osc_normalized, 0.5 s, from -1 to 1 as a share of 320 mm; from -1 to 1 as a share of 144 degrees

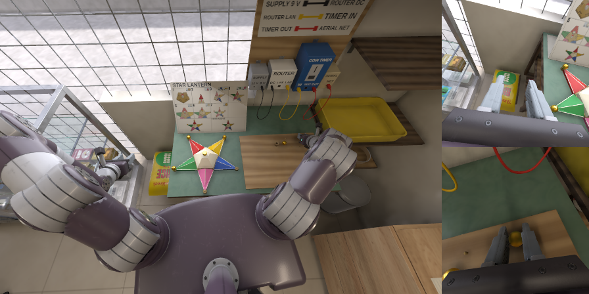R 496 -583 31, 70 -15 -69, -21 -98 0, 25. L 418 343 200, 78 -7 -62, -9 -100 0, 40. Base. Camera 9 -12 886, 50 -8 -86, -16 -99 0

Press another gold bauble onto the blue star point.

[-0.060, 0.203, 0.125, -0.002, 0.000, 0.044, 0.60, 0.000, 0.000, 0.000, 0.000, 0.000, 0.000, 0.15, 0.000, 0.000, 0.000]
